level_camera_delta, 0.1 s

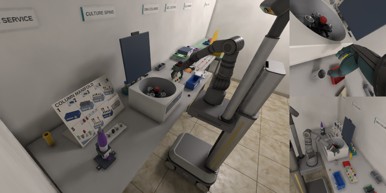R 305 576 1046, -1 100 -1, -100 -1 9, 50, tips 13 8 104, 18 70 106, 4 71 106. Base. Camera 1517, 3 60 80, 100 -5 0

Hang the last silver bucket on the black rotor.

R517545508501487500501t500500500i500500500m500500500 B500500500
